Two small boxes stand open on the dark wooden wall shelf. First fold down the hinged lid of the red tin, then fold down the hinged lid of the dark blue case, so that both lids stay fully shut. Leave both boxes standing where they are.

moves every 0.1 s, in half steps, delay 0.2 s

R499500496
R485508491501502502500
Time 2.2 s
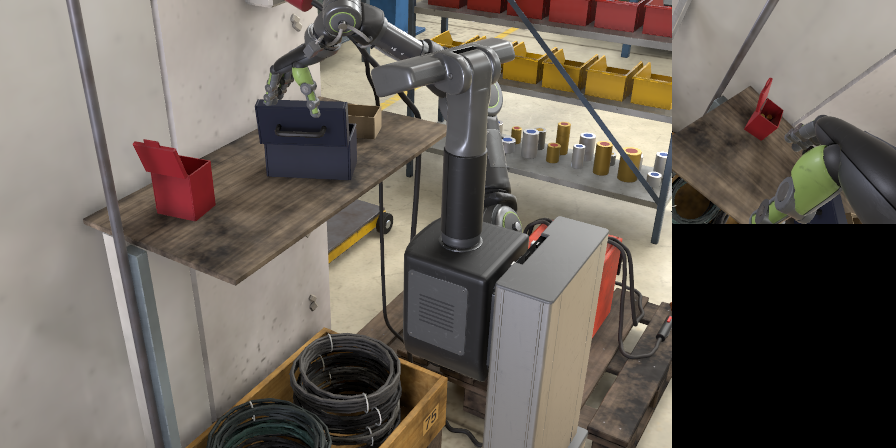C530 R473631594500600500418500558083t516498613i525600610m507602614r489602610l471598591e555632596

R465520485502504506500
R440536477503508510500
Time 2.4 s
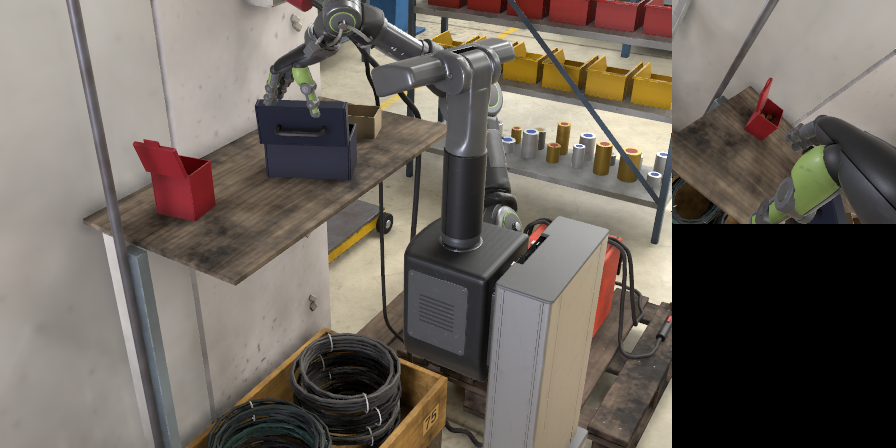C530 R472632594499600500419500558083t516498613i525600610m507602614r489602610l471598591e555632596

R422546473504510512500
R411552469506510513500
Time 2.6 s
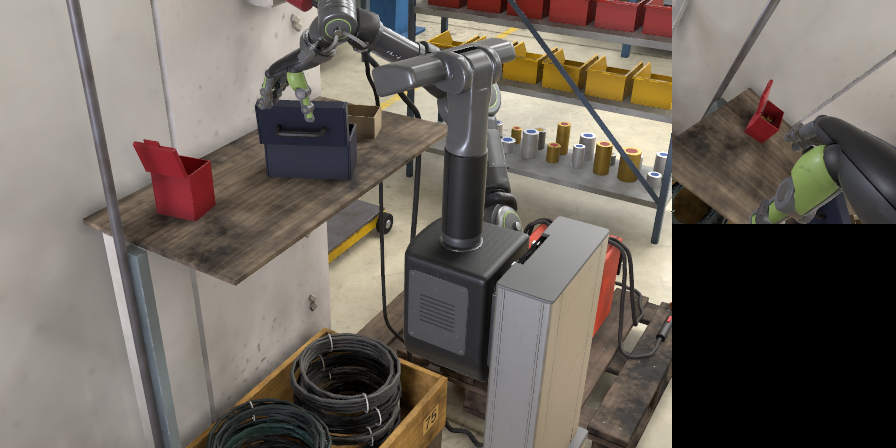C530 R467635592496600501420496560083t516498613i525600610m507602614r489602610l471598591e553633595

R405556469505512516500
R404558470505512519500
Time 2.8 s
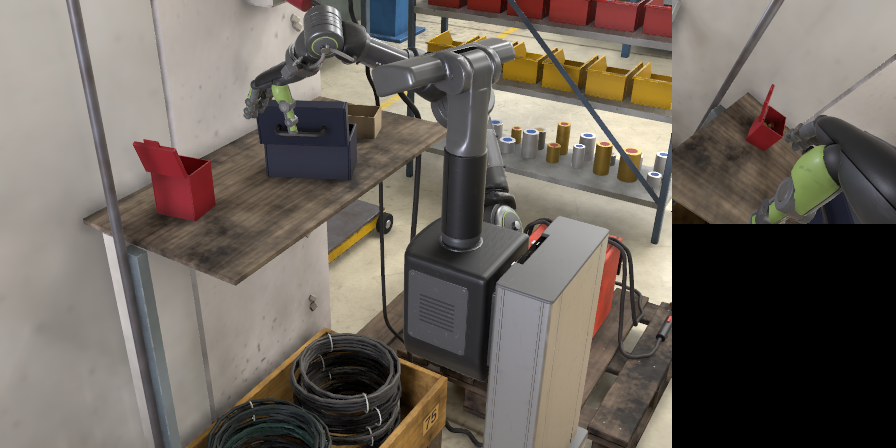C530 R458640590493600503422492563083t516498613i525600610m507602614r489602610l471598591e549632594

R401558472505512519500
R400556475507512518500
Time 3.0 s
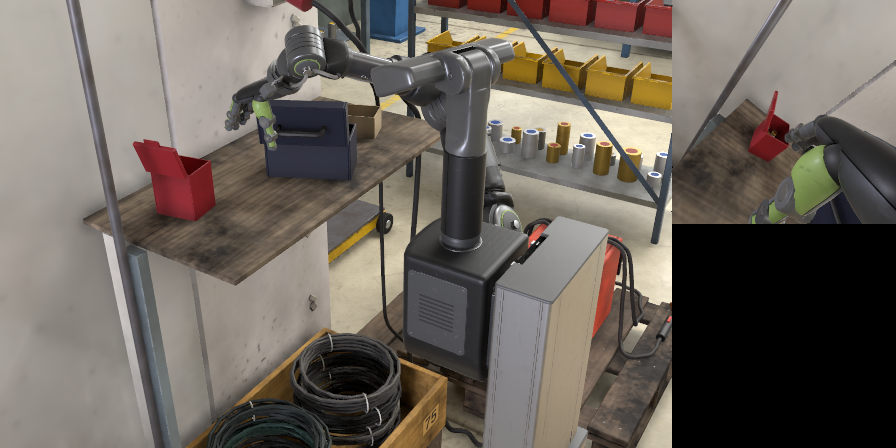C530 R449646587487599505426487566083t516498613i525600610m507602614r489602610l471598591e544633593

R398558479505512516500
R397558483507512518500
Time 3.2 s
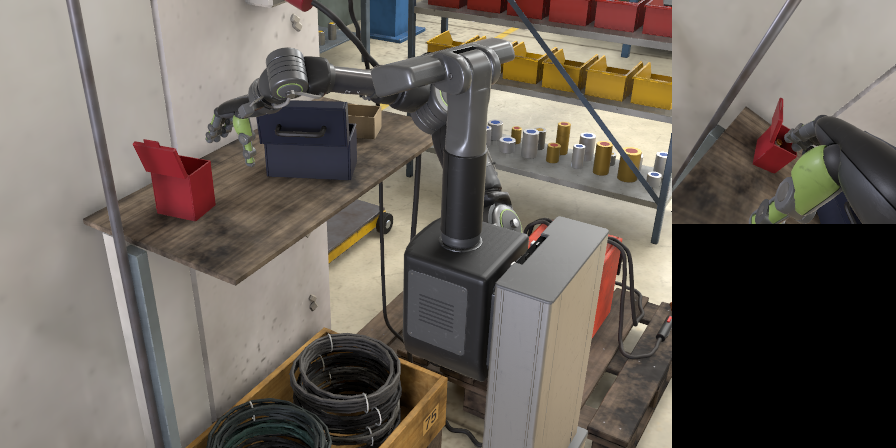C530 R439651585482598508429482568083t516498613i525600610m507602614r489602610l471598591e538633590

R397556490505512519500
R402552497505512519500
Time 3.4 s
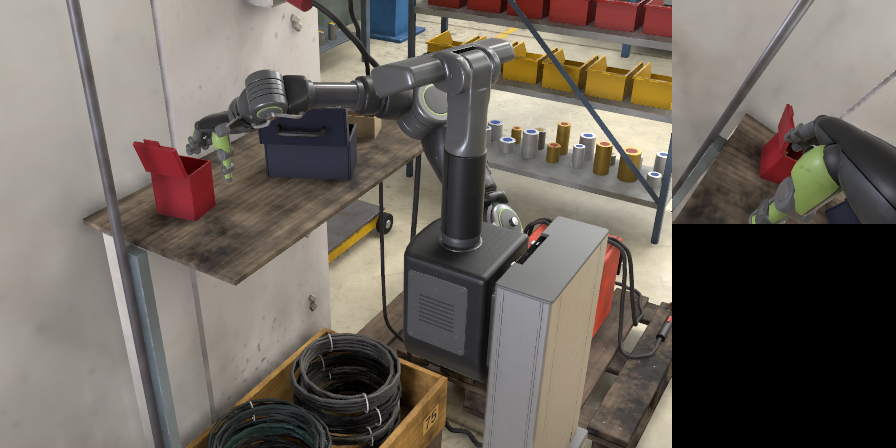C530 R429657584478597510433477571083t516498613i525600610m507602614r489602610l471598591e531635587

R409548504505512516500
R424538508506510513500
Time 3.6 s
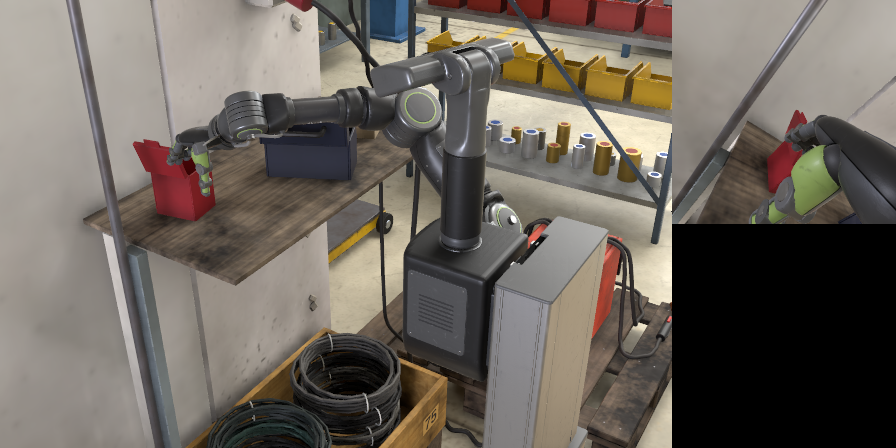C530 R419662583472595512437472573083t516498613i525600610m507602614r489602610l471598591e523637583

R442528508504508512500
R464516506
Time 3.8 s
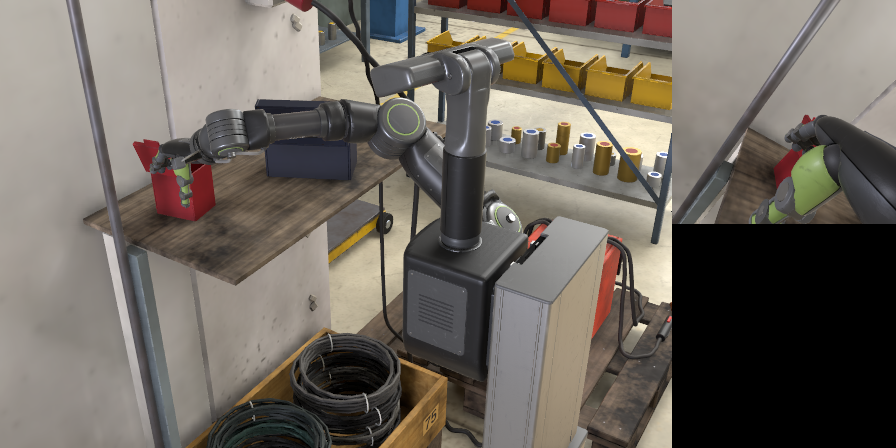C530 R411667584469594515441469575083t516498613i525600610m507602614r489602610l471598591e517641579

hold
hold
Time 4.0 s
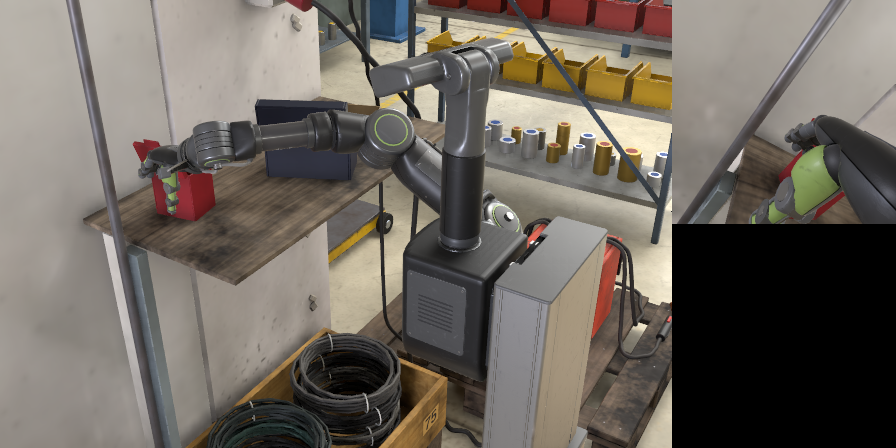C530 R406669585467593516443467575083t516498613i525600610m507602614r489602610l471598591e514644577

hold
hold
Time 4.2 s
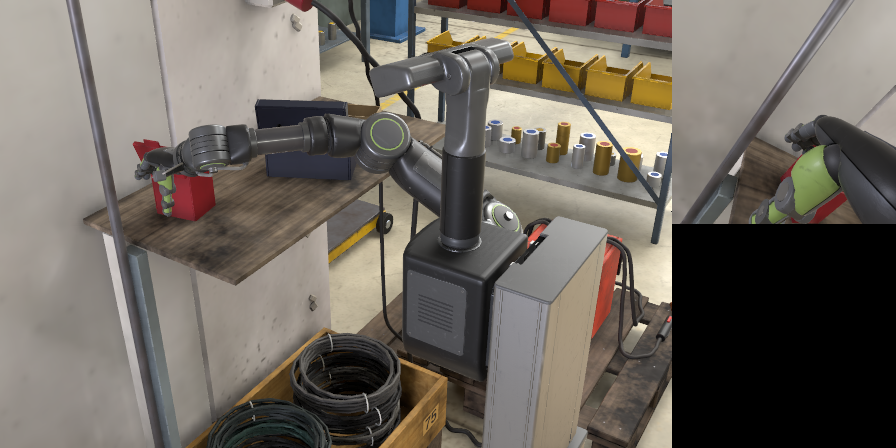C530 R406669585467593517444466575083t516498613i525600610m507602614r489602610l471598591e513644576

hold
hold
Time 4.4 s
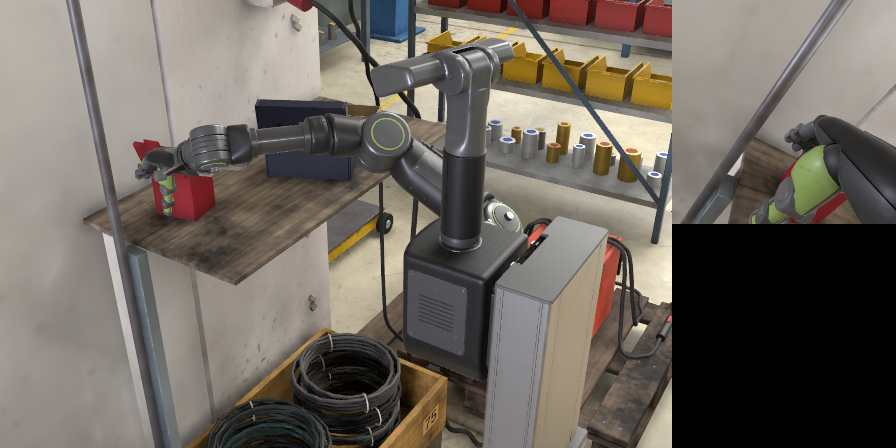C530 R406669585466593517444466575083t516498613i525600610m507602614r489602610l471598591e513644577

hold
R502496499
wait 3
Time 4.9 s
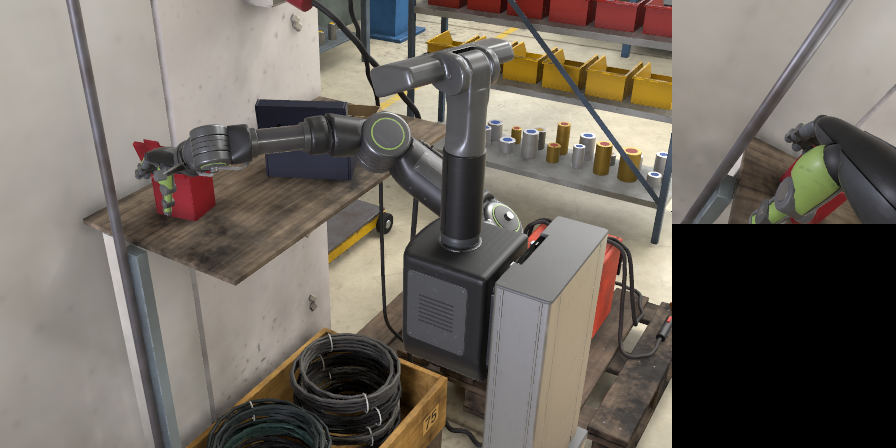C530 R406669585466593517444466575083t516498613i525600610m507602614r489602610l471598591e513644576

R509502511
R516504526
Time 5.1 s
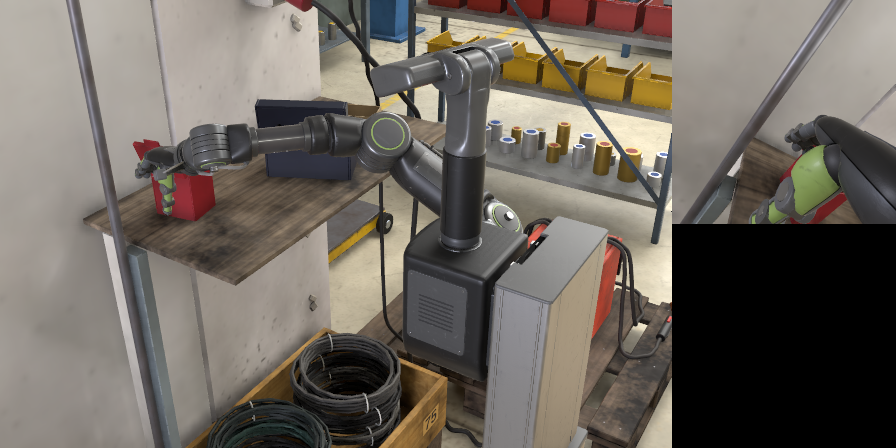C530 R406669585466593517444466575083t516498613i525600610m507602614r489602610l471598591e513644576

R520498538
R521490539
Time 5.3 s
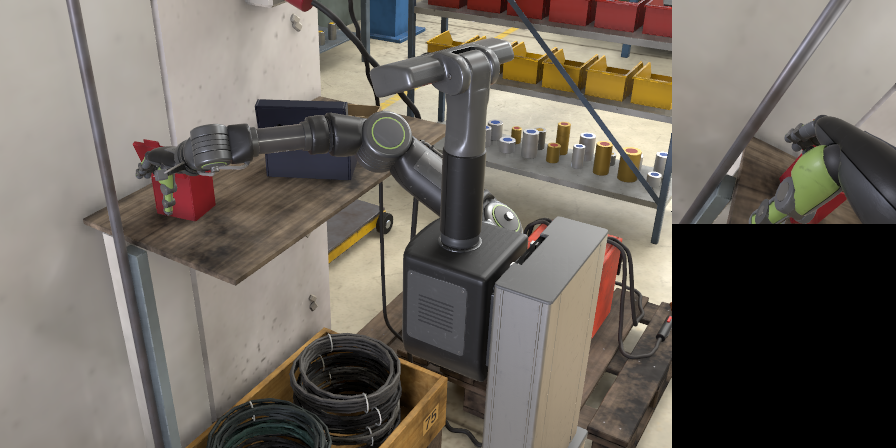C530 R407669587466593517444466575083t516498613i525600610m507602614r489602610l471598591e515644579

R521478539
R521470539
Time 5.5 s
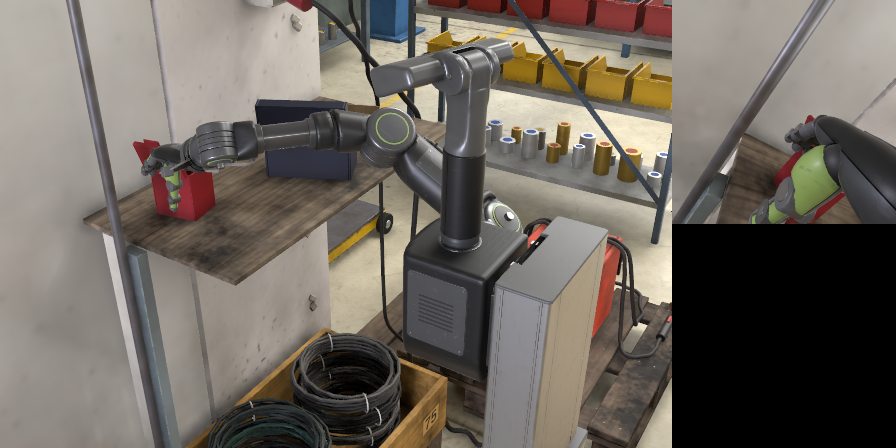C530 R409669591466593517444466575083t516498613i525600610m507602614r489602610l471598591e517643581

R522468544
R526474548
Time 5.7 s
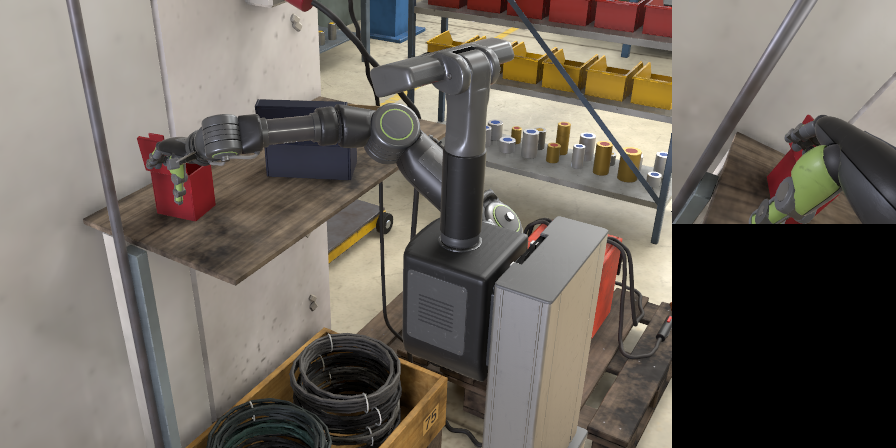C530 R411666595466593517444466575083t516498613i525600610m507602614r489602610l471598591e519642583

R526484551
R527494553
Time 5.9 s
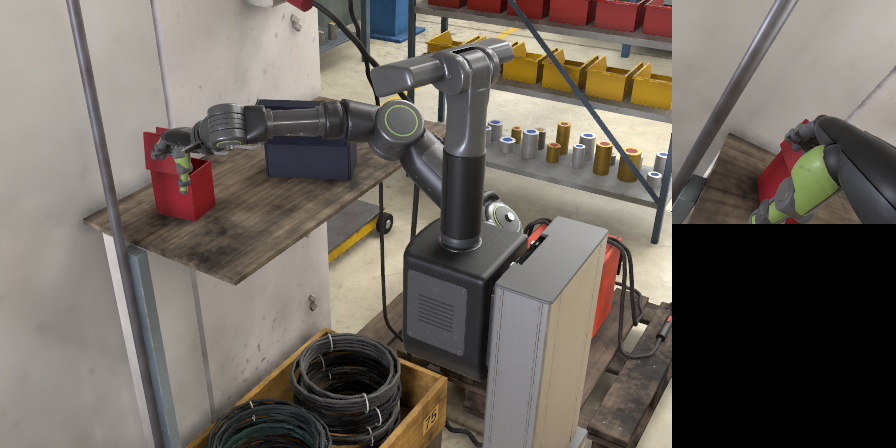C530 R413664600466593517444466575083t516498613i525600610m507602614r489602610l471598591e521641586

R526504551
R525514550
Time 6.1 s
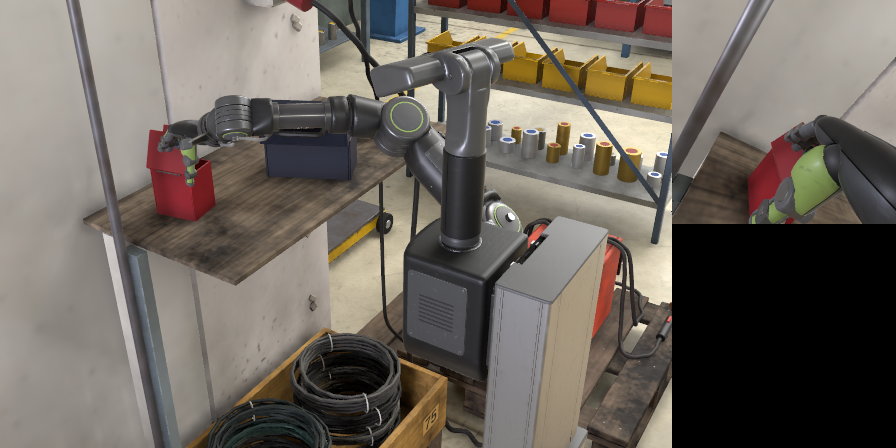C530 R416663606466593517444466575083t516498613i525600610m507602614r489602610l471598591e524641589

R522522544
R520528538
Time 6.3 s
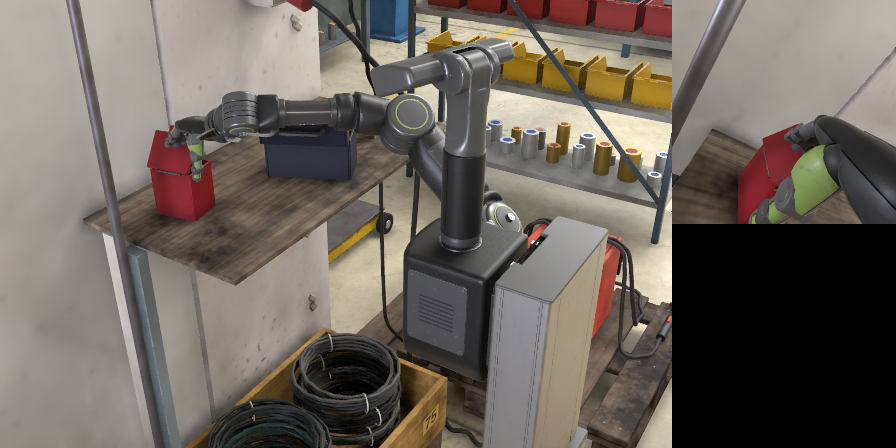C530 R418664611466593517444466575083t516498613i525600610m507602614r489602610l471598591e527642592

R515530529
R511526520
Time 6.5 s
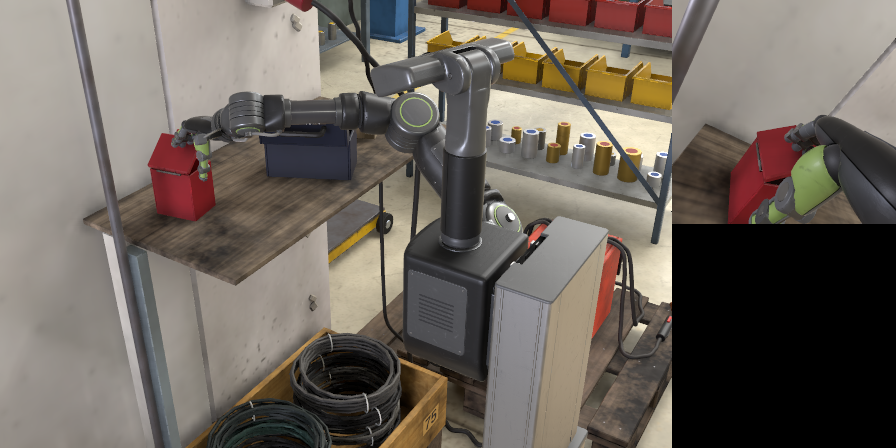C530 R420667615466593517444466575083t516498613i525600610m507602614r489602610l471598591e529642594

R505516509
hold
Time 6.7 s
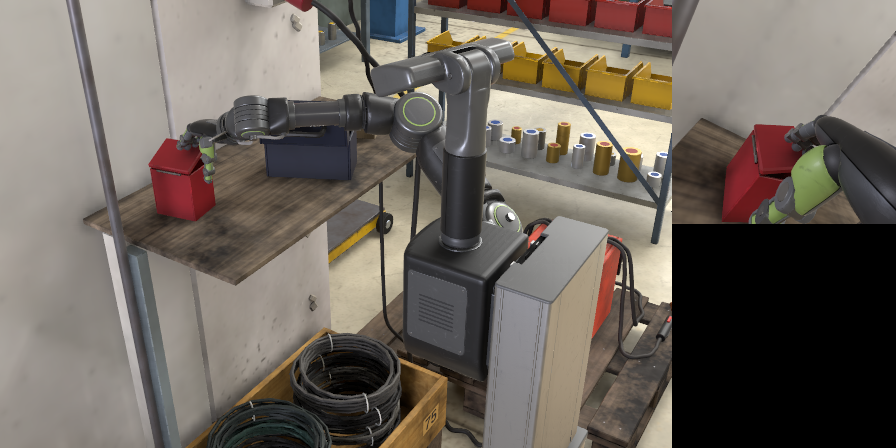C530 R421670617466593517444466575083t516498613i525600610m507602614r489602610l471598591e530643596

hold
R502498496
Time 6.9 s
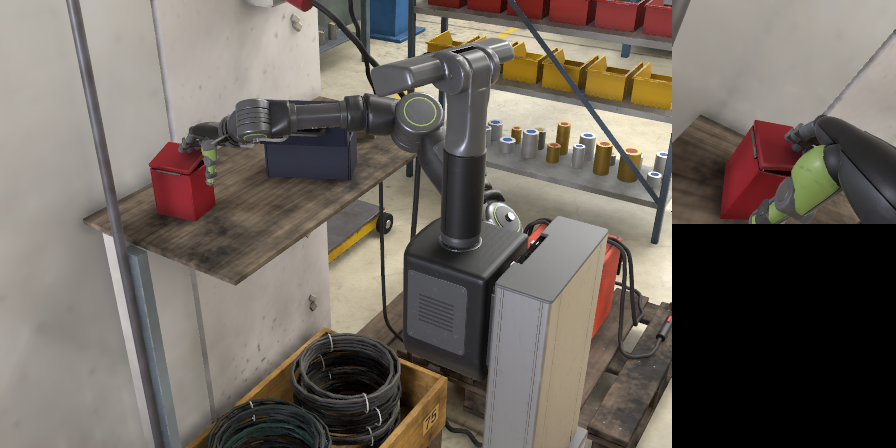C530 R421671618466593517444466575083t516498613i525600610m507602614r489602610l471598591e531643597

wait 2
R502500499
R503504500
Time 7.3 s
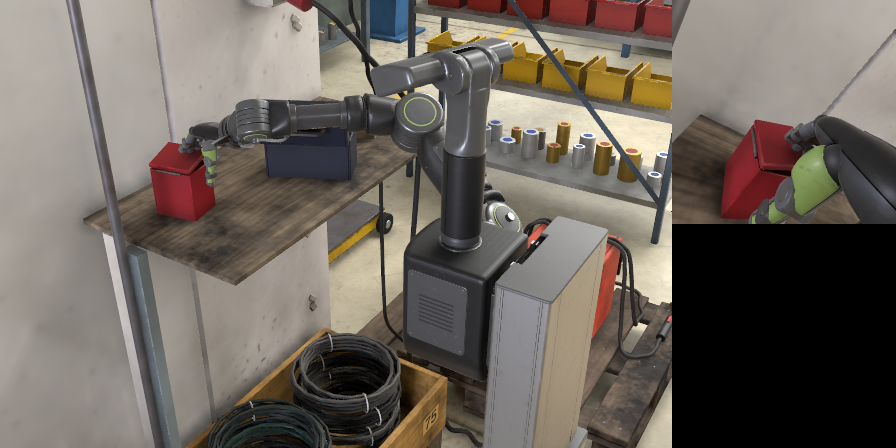C530 R421671618466593517444466575083t516498613i525600610m507602614r489602610l471598591e531643597

R501508502
R501510502
R501510502
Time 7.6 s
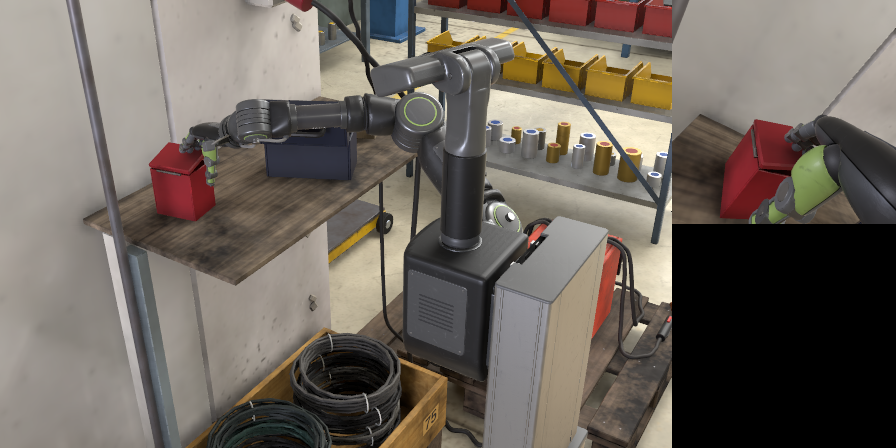C530 R422671618466593517444466575083t516498613i525600610m507602614r489602610l471598591e531644597

R504510502
R503510500
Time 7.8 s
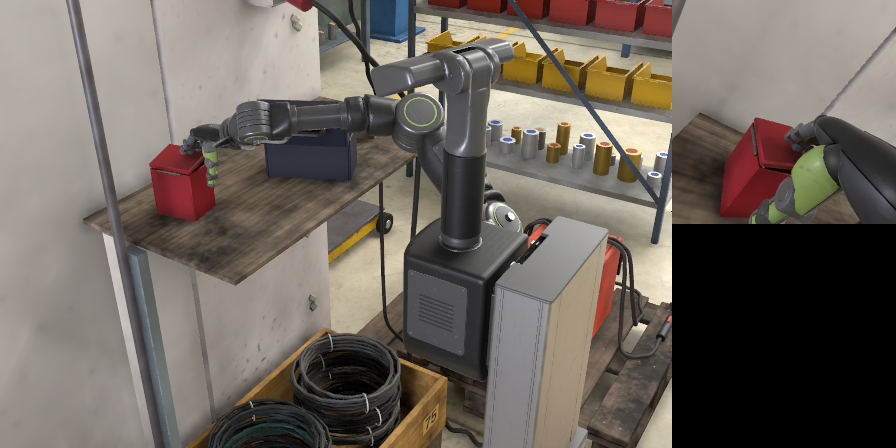C530 R422672619466593517444466575083t516498613i525600610m507602614r489602610l471598591e531644597

R502510499
R500512497
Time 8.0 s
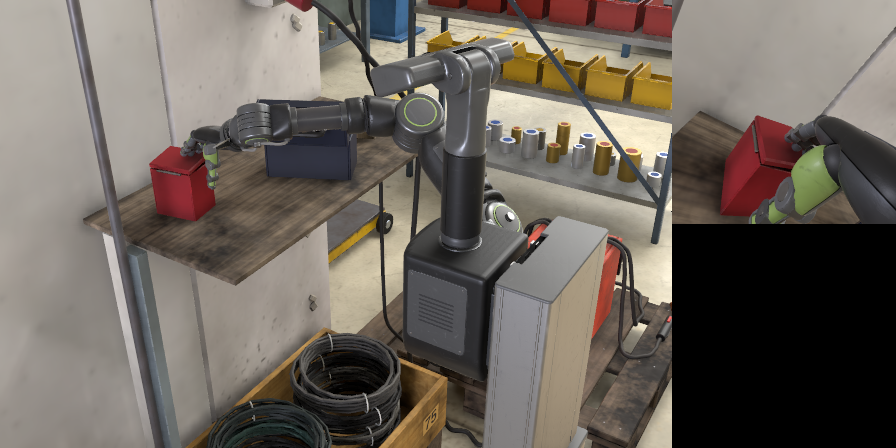C530 R422674619466593517444466575083t516498613i525600610m507602614r489602610l471598591e531644598

R500512497
R502514496
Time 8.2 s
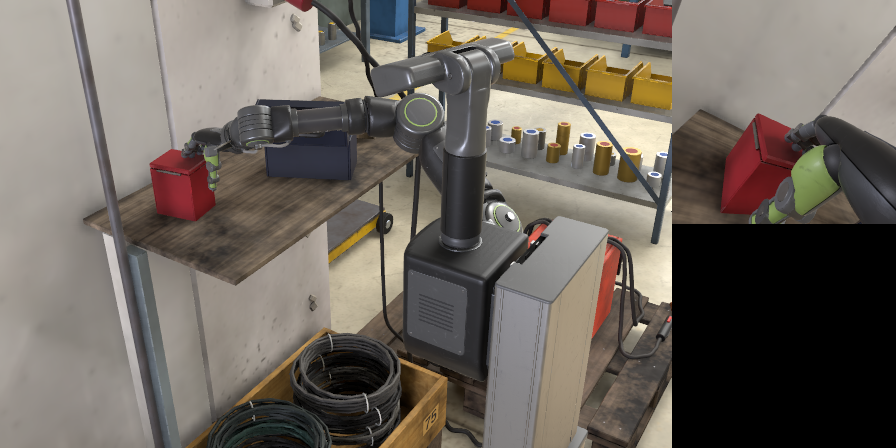C530 R422675619466593517444466575083t516498613i525600610m507602614r489602610l471598591e531644598

R502516499
R499500498500500500500m500497501
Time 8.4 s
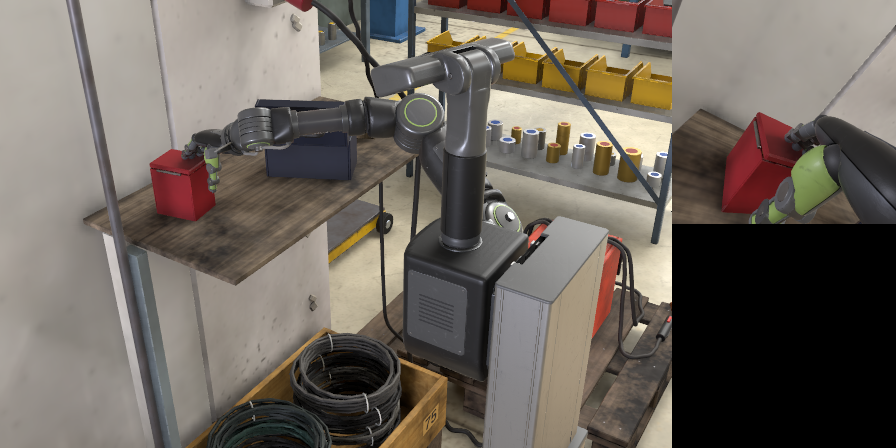C530 R422675619466592517444465575083t516498613i525600610m507604614r489603610l471598591e532644598

Rr500498501
Rm499495501
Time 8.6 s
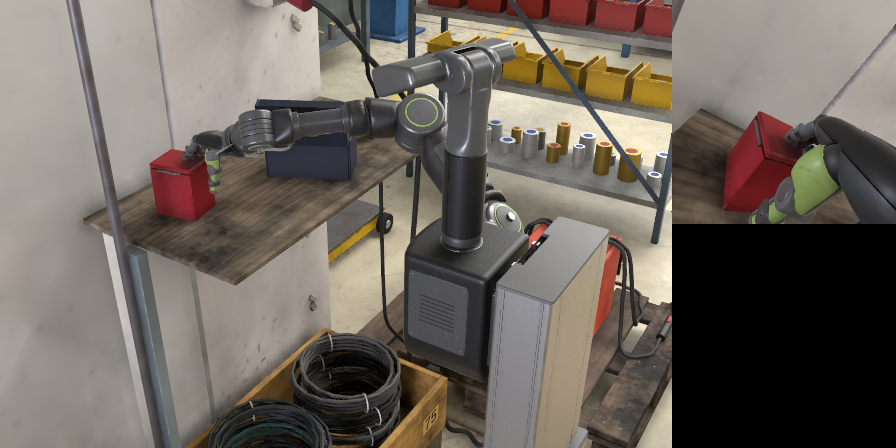C530 R422676619465592518444465575083t516498613i525600610m507605613r489604609l471598591e532644598

hold
hold
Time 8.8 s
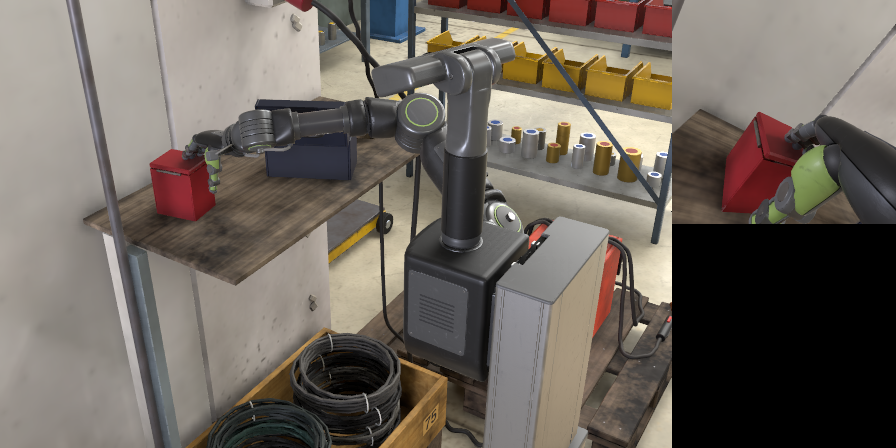C530 R422675619465592518444464575083t516498613i525600610m507604614r489602610l471598591e532644598

hold
R502498499497502500500
R513484503496508498500m499496501
R523468507495514497500
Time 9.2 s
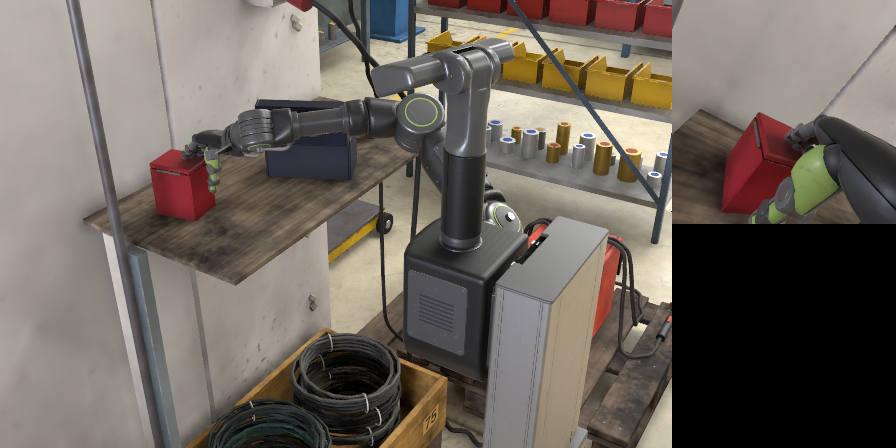C530 R422675619465592518444465575083t516498613i525600610m507603614r489602610l471598591e532644598

R538450513492522496500
R548444515490526498500m500501500
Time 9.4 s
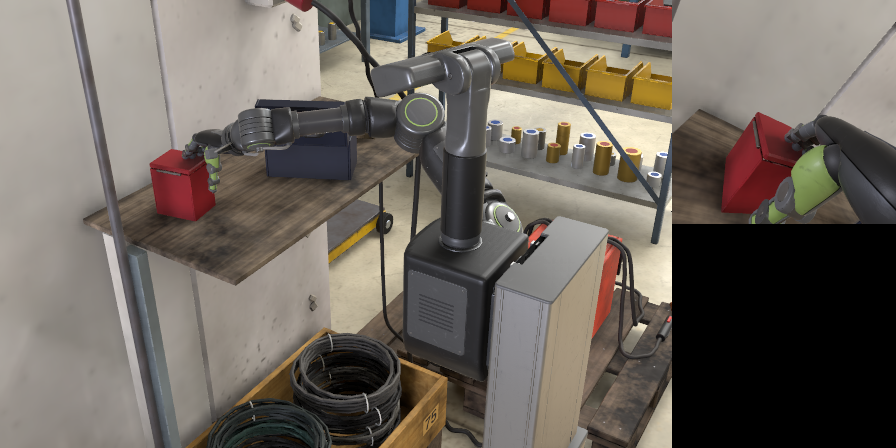C530 R423674620467593517446466577083t516498613i525600610m506601614r489602610l471598591e532643598

R558446520489528496500m501503500
R564452525491530495500
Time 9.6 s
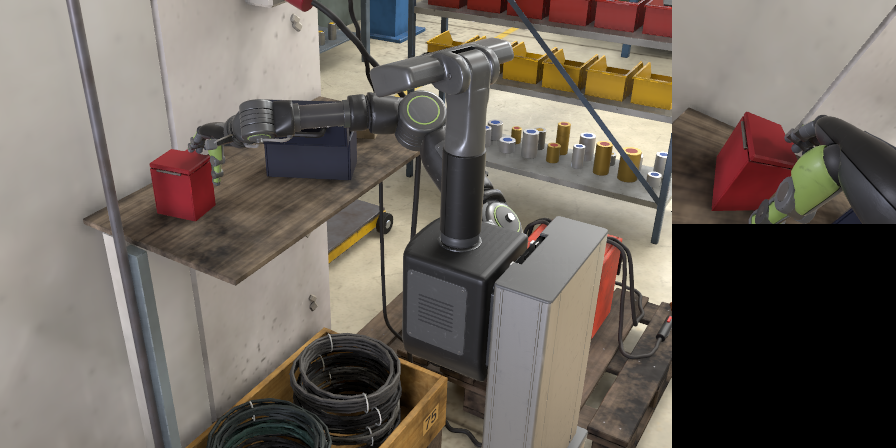C530 R427669621469593517452469582083t516498613i525600610m506599615r489602610l471598591e534641597

R568464530491532495500
R571474530491532495500
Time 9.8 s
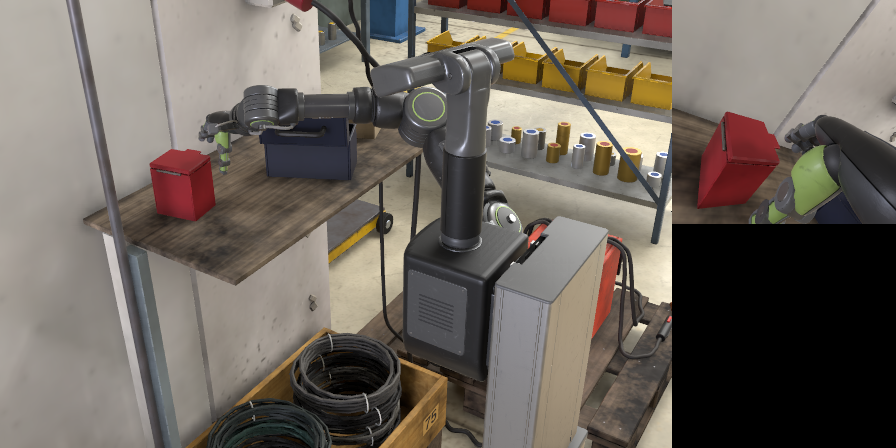C530 R433664624472594516460473587083t516498613i525600610m506602615r489602610l471598591e536640596

R568482530491530495500
R561488525492526496500
